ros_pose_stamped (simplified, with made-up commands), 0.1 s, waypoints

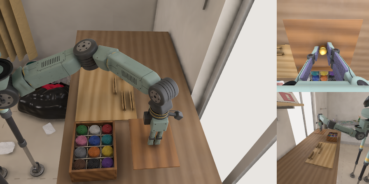R 796 -206 145, 1 0 -100, 0 -100 0, 24. Base. Camera 627 -675 887, 13 68 -72, 99 -10 8
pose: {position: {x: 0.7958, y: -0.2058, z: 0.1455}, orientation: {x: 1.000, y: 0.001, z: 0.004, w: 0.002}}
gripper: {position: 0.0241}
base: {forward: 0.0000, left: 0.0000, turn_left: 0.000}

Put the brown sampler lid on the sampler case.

pose: {position: {x: 0.7473, y: -0.2016, z: 0.1563}, orientation: {x: 1.000, y: -0.001, z: -0.001, w: 0.002}}
gripper: {position: 0.0102}
base: {forward: -0.0003, left: 0.0004, turn_left: 0.000}
